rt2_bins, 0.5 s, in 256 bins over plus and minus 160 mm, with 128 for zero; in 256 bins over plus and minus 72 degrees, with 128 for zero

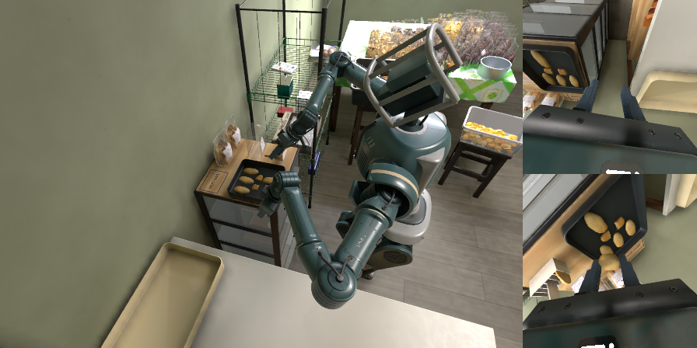R 479 19 1015, 52 34 -78, 15 86 48, 33. L 393 304 1048, 41 -4 -91, 9 100 0, 42. Base. Camera 99 809 1874, 33 -58 -74, -90 -42 -8

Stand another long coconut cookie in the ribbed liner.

0 138 77 151 172 194 105 181 128 128 128 128 128 128 158 128 128 128
